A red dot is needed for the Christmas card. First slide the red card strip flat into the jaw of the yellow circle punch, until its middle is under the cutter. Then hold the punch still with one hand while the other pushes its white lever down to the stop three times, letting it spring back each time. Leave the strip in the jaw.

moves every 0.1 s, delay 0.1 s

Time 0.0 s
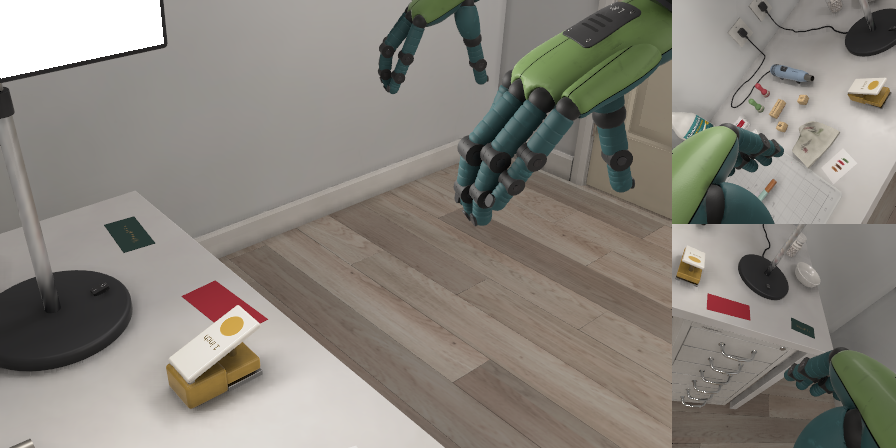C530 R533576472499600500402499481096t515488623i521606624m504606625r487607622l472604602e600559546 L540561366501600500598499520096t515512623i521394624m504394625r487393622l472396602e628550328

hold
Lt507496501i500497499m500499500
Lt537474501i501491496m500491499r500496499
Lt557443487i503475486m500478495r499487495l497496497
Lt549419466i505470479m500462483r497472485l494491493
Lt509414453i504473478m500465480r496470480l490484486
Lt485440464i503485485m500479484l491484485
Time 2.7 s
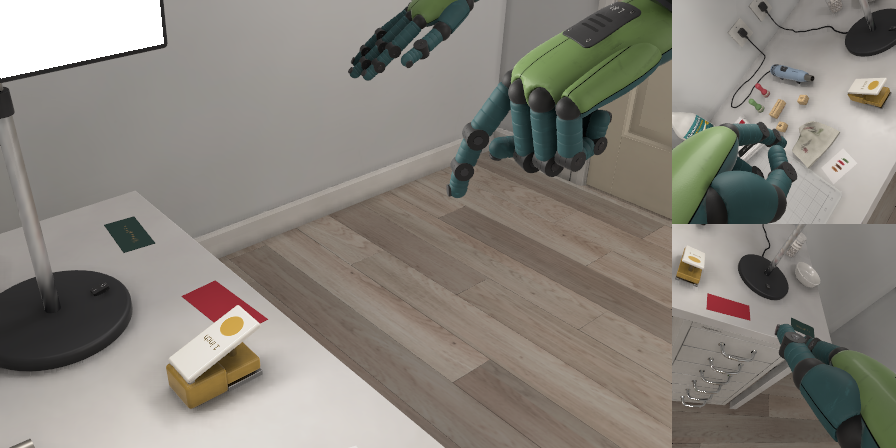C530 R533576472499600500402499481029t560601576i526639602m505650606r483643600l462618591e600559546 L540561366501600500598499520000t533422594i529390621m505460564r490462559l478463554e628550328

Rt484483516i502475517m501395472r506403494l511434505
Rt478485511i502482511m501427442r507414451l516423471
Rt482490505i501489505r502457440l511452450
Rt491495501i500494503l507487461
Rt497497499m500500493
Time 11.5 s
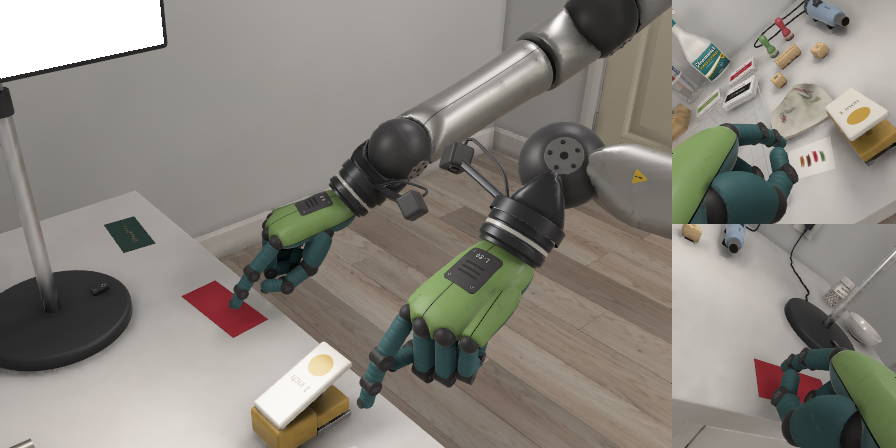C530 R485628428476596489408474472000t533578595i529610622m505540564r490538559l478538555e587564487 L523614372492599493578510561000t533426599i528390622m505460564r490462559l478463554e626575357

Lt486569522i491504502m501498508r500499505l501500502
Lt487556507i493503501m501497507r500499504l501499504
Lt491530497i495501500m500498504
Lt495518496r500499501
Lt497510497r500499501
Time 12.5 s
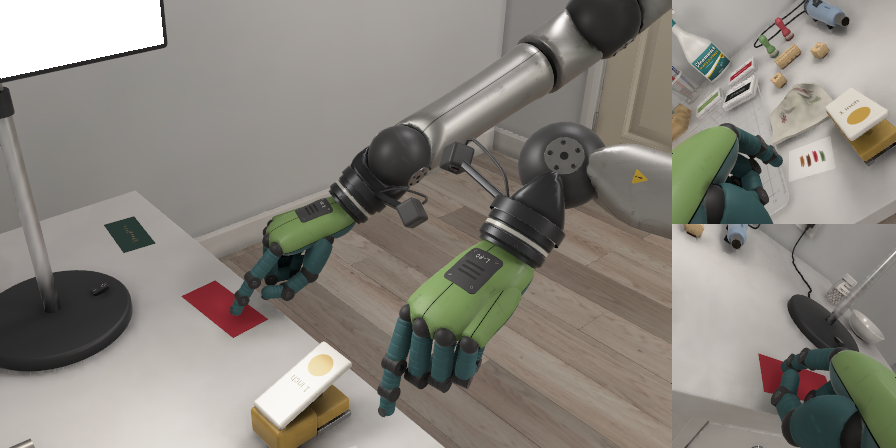C530 R485631428476596489408474472000t533578595i529610622m505540564r490538559l478538555e587563485 L523614372492599493578510561052t515498624i515405626m506457574r490460566l478461559e626575357

Li500510488
R501503500 Li500505492
R505501497 Lt500496493i500504492
R509501495i500501499 Lt500495497i500502501
R513501493i500501499 Lt500498496i500501497
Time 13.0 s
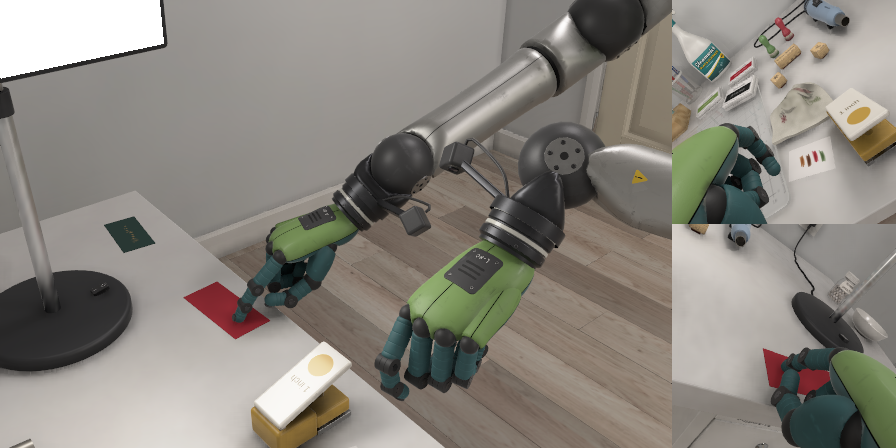C530 R487633427476596489408473472000t533578595i529611622m505540564r490538559l478538555e588564484 L523614372492599493578510561036t516489613i515419613m506457574r490460566l478461559e626575357

R518500490500501500500e508512513
R523500488i500499500
R527501485500501500500 Lt499500499
R527500483
R527500482500501500500
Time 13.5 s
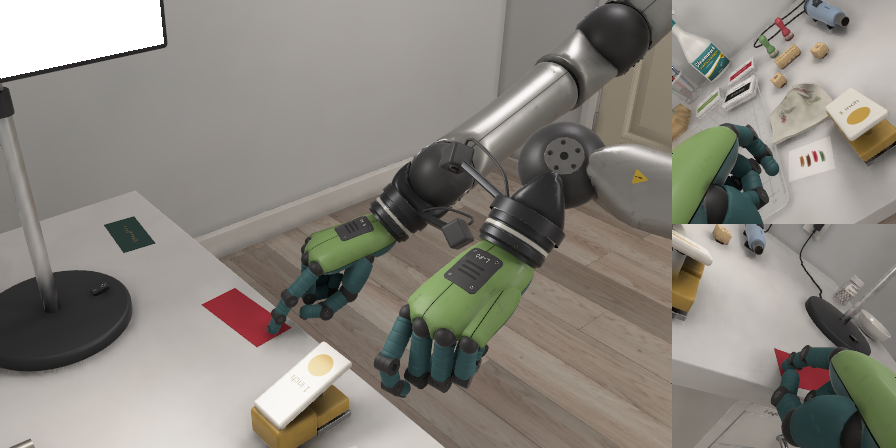C530 R497633422475596489408473473000t533578595i529611621m505540564r490538559l478538555e593571489 L523614372492599493578510561035t516487611i515419611m506457574r490460566l478461559e626575357

R526500480500501500500
R525501479500501500500
R523501477500501500500
R522500475500501500500
R521500475500501500500
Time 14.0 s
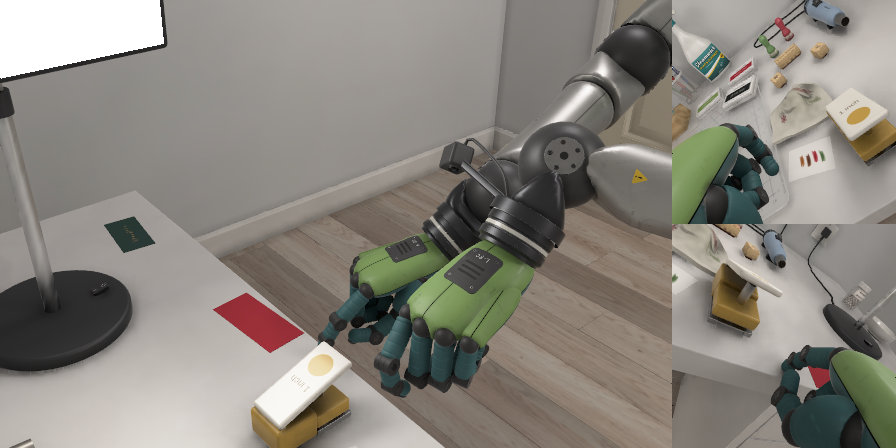C530 R512633410475596490407473475000t533578595i529610621m505540564r490538559l478538555e600578487 L523614372492599493578510561034t515487610i515419611m506457574r490460566l478461559e626575357

R521500475500501500500e506502486
R521501476500501499500e500497488
R519500477500501499500e496494490
R516500480500501500500e494493491
R513500483500501500500e495493492
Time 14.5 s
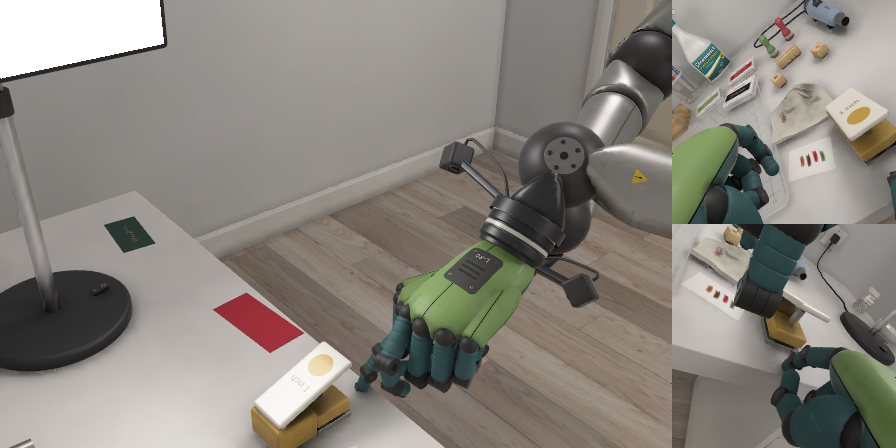C530 R522633397475596490406473477000t533578595i529611621m505540564r490538559l478538555e602578480 L523614372492599493578510561034t515487610i515419611m506457574r490460566l478461559e626575357

R510501489e496495494
R507500493e496496496
R503497496e495496499
R501494498e494495502
R500492500e493495504
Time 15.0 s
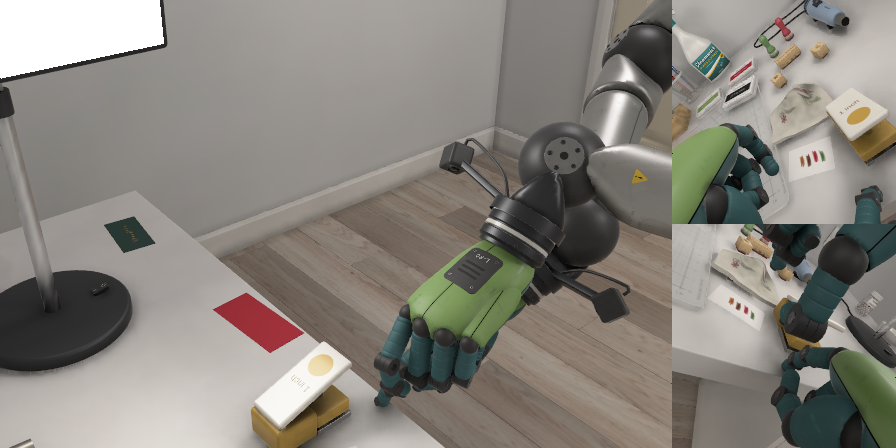C530 R526632392475596490406473478000t533578595i529610621m505540564r490538559l478538555e600575478 L523614372492599493578510561034t515487610i515419611m506457574r490460566l478461559e626575357

R499492501e493495505 L499501501
R497495505499497500500e493497511 L498504503500500501500
R496498510498493499500 L496508506499500502500
R493500515497489499500 L495511508e497500505
R491501517495487499500 L494512509499500502500
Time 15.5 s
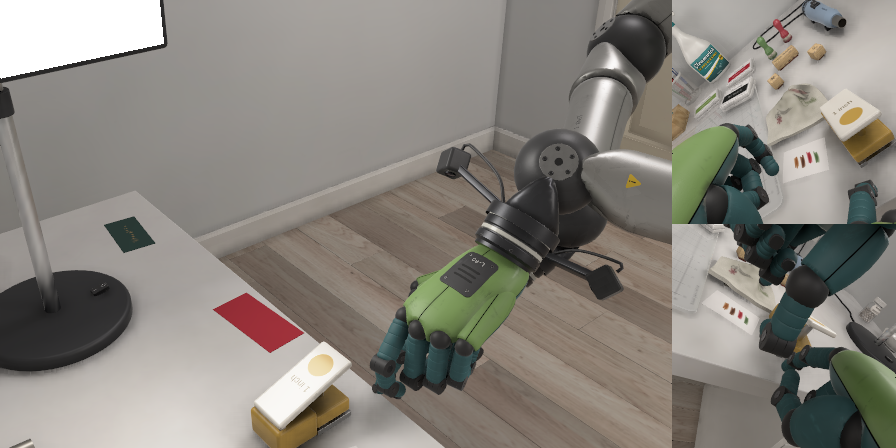C530 R525629394476596487408473472000t533578595i529610621m505540564r490538559l478538555e596573483 L522616374490599493578512561034t515487610i515419611m506457574r490460566l478461559e626575358

R490502519494485499500 L494512509498500502500
R490502521494485499500 L494513510498500502500
R490502521494485499500 L494513510498500502500
R490503521495484498500 L494512509499500502500
R490503520495485498500 L495510507499499502500
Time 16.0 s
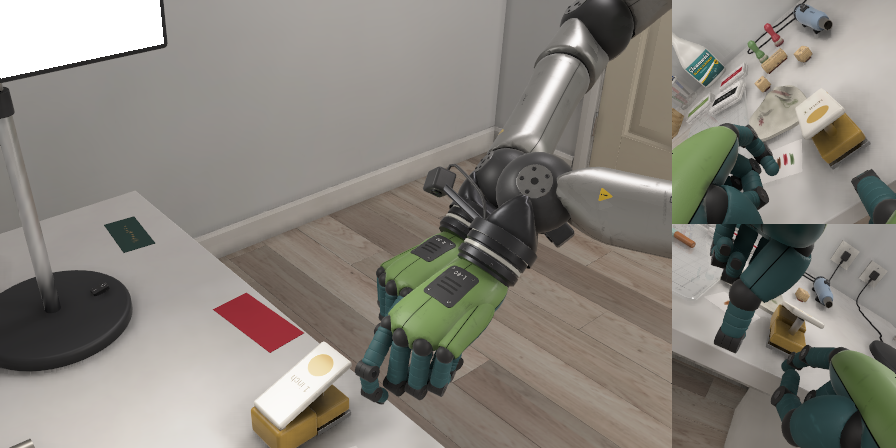C530 R520630404483594472418471450000t533578595i529610621m505540564r490538559l478538555e591570500 L519623379487599490578517561034t515487610i515419611m506457574r490460566l478461559e624575364

R491503519495486499500 L495509507499500502500
R493503515495489499500 L496508506499500502500
R493502512497492499500 L497507505
R495501507
R498499503 L500501500499500500500
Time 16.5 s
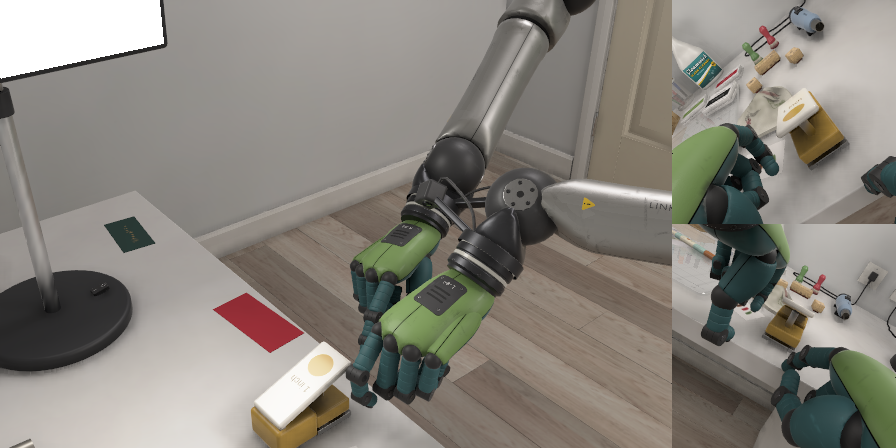C530 R516632412491592462430467436000t533578595i529610621m505540564r490538559l478538555e581555505 L517628382484598488577519561034t515487610i515419611m506457574r490460566l478461559e622576368

hold
R500500500500500500500
hold
R498500501 L500498499
R488499507503503502500 L503493496
R475497513506507503500 L507486492
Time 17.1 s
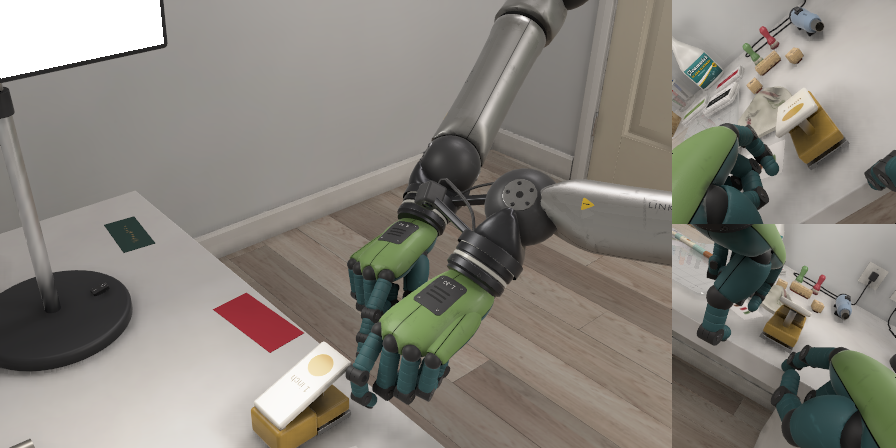C530 R516632413492592462430468436000t533578595i529610621m505540564r490538559l478538555e579552505 L517627382484598487577520561034t515487610i515419611m506457574r490460566l478461559e622576368

R464496519508510504500 L509484490
R458495521509511506500 L508484490
R460496522510511506500 L507486491
R466498519508509505500 L506488494
R477504514505506503500 L503493496
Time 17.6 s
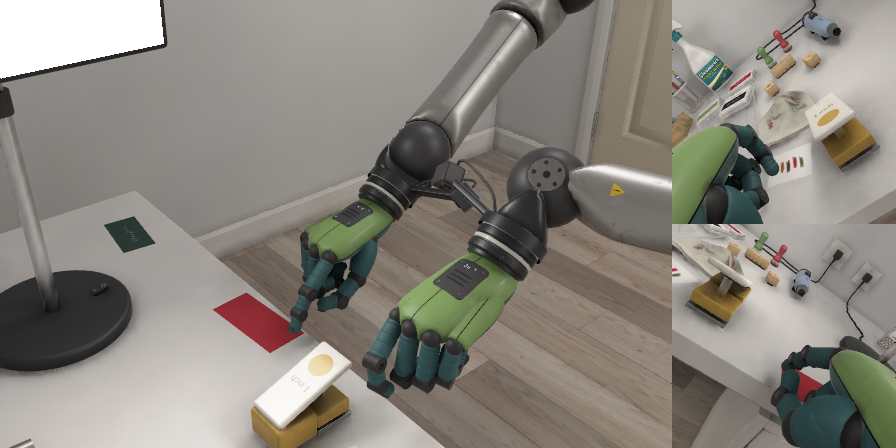C530 R497630423479595478422470445000t533578595i529610621m505540564r490538559l478538555e579553501 L521619377484598488577520561034t515487610i515419611m506457574r490460566l478461559e626576362

R487508508
R494508504
R498506501
R500505500
R500504500
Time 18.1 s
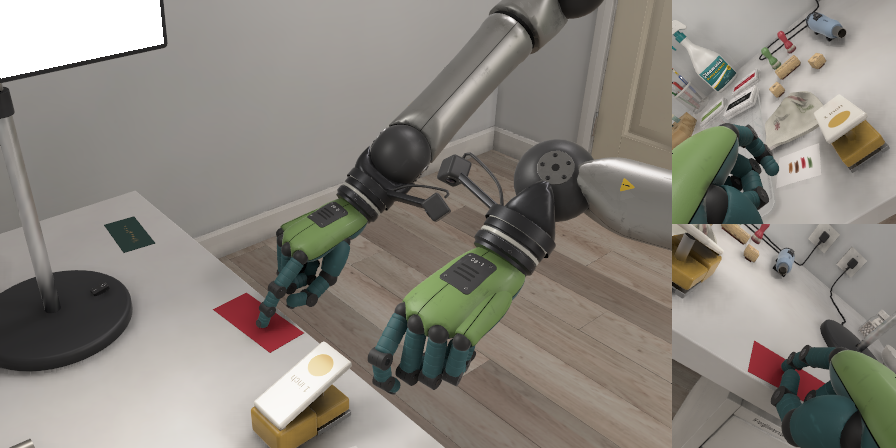C530 R490633428476596484420471447000t533578595i529610621m505540564r490538559l478538555e579553495 L521618376484598488577520561034t515487610i515419611m506457574r490460566l478461559e627576361

hold
Ri499499501
Ri499498501
hold
R501501500
R505502497
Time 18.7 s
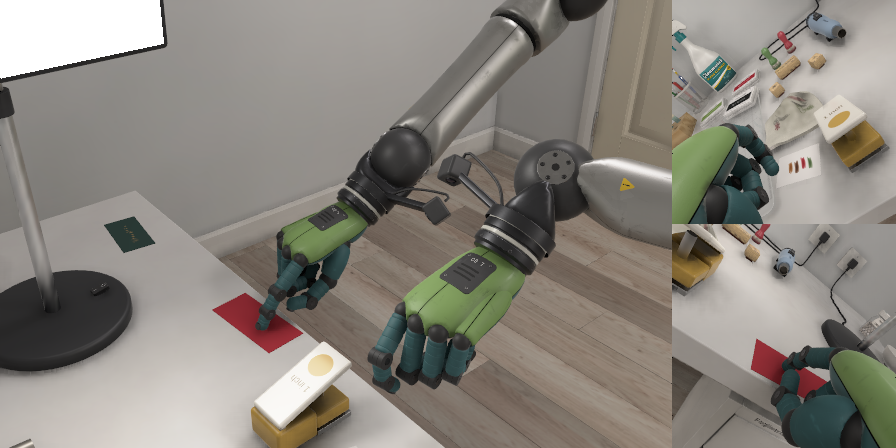C530 R490633428475595483420470447000t533578595i529611621m505540564r490538559l478538555e580553494 L521618376484598488577520561034t515487610i515419611m506457574r490460566l478461559e626576361

R509503495i500497501
R513503491501501499500
R517502488
R522502485500501500500i501495502
R523502485500501500500
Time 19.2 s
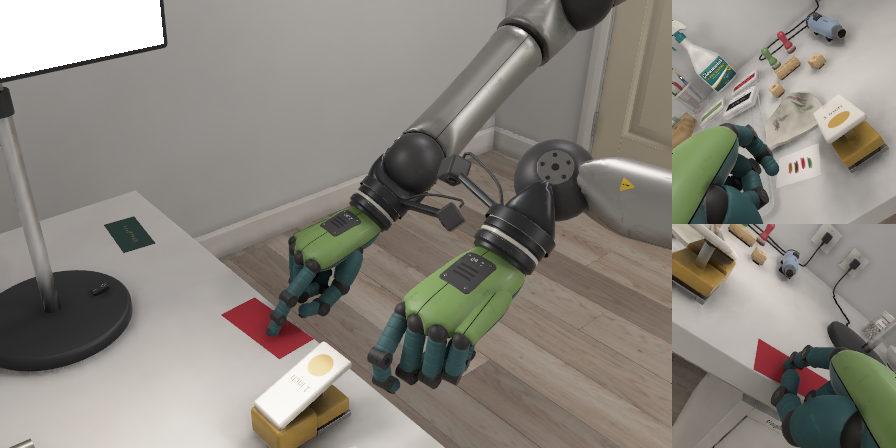C530 R495633424475596484420471448000t533578595i528612620m505540564r490538559l478538555e582558497 L521618376484598488577520561034t515487610i515419611m506457574r490460566l478461559e626576361

R523502483501501500500i501495502e508511503
R522502482501501499500i501495502
R521502481500502499500
R521502480i500494502
R520502479501501499500
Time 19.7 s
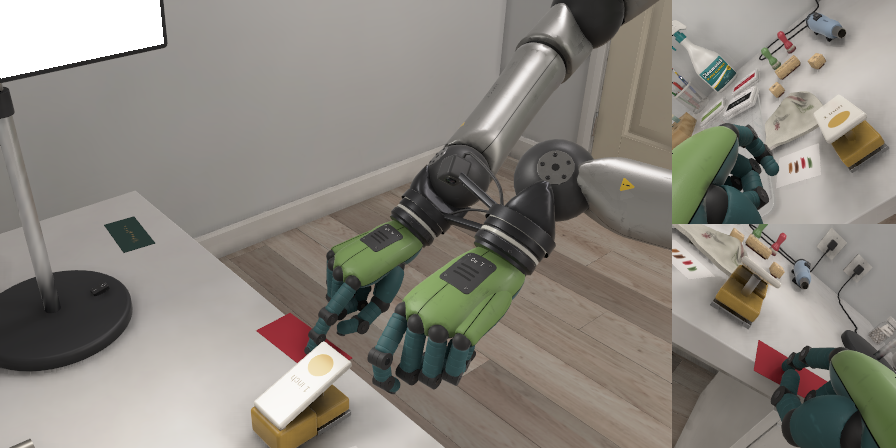C530 R506633415474595484418470451000t533578595i529611621m505540564r490538559l478538555e587565499 L521618376484598488577520561034t515487610i515419611m506457574r490460566l478461559e626576361

R520502478501501499500
R519503478
R519503478501501500500
R517503480
R515503483501501499500i501496502
